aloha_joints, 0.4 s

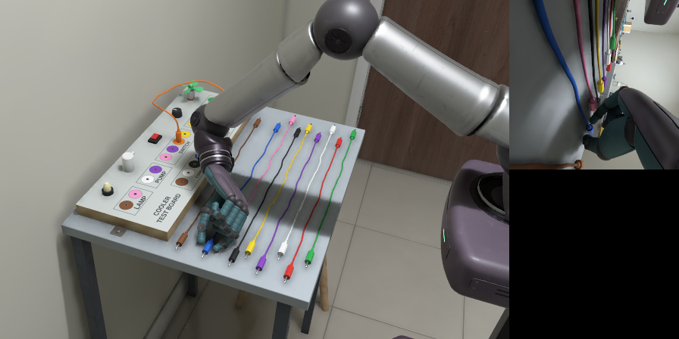R joints 0 68 -6 70 53 93 145, 542 147 831, 17 81 -56, -98 21 2, 9, tips 14 30 124, 16 64 125, 6 43 74, -10 41 66, -21 39 60. Torso joints 671. Base. Camera 288 787 1534, 22 -76 -61, -94 -32 7
[0.004, 1.185, -0.103, 1.222, 0.917, 1.625, 2.525, 0.09, 0.014, 0.030, 0.124, 0.016, 0.064, 0.125, 0.006, 0.043, 0.074, -0.010, 0.041, 0.066, -0.021, 0.039, 0.060, 0.671, 0.000, 0.000, 0.000]

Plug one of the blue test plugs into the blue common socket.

[0.004, 1.184, -0.103, 1.222, 0.916, 1.624, 2.526, 0.00, 0.016, 0.040, 0.122, 0.017, 0.055, 0.123, 0.006, 0.043, 0.071, -0.010, 0.041, 0.063, -0.021, 0.039, 0.057, 0.671, 0.000, 0.000, 0.000]
